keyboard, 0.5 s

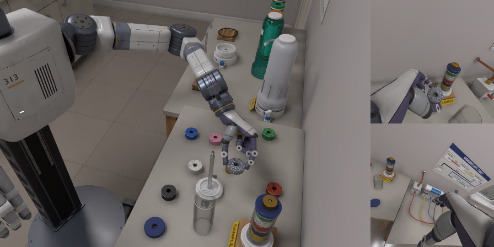R -274 384 254, 0 100 0, 81 0 -58, 96, tips 15 -12 123, 21 106 124, 4 106 125, -13 107 122, -28 104 102. L 142 621 513, -17 70 -69, -97 1 25, 26, tips 15 -17 125, 15 -72 125, 6 -45 63, -10 -42 56, -22 -41 51. Base. Camera 800, 0 68 73, 100 -1 0

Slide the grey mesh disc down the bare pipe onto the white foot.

L> a49 r20 w35 q10 x16
